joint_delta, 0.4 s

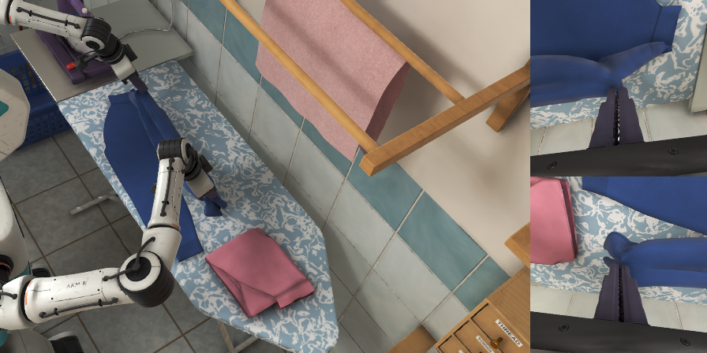R joints 113 29 -102 89 89 -75 58, 597 -123 136, 43 2 -90, -5 100 0, 2. L joints -48 134 52 94 100 -63 42, 589 285 142, 44 0 -90, 0 100 0, 3. Torso joints 294. Base. Camera 133 -817 1361, 40 44 -80, 85 -51 14

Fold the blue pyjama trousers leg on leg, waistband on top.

R492486503463500502477498 L475513518463501496482497 T499 B486500500
